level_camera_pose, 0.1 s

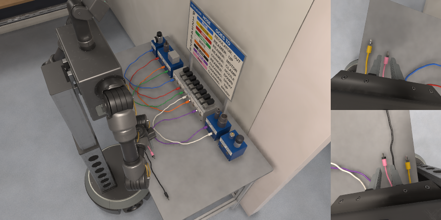R -92 1373 709, 19 96 -22, -88 7 -47, 26. L -416 1373 1317, -12 94 31, 88 -5 47, 26. Base. Camera 1437, 0 82 58, 100 0 0
R477843427519596478412507453026 L396843579488594531588495547026 B500500500

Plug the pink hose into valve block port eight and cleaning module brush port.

R477844427519596477412506453025 L396844579488594531588496547025
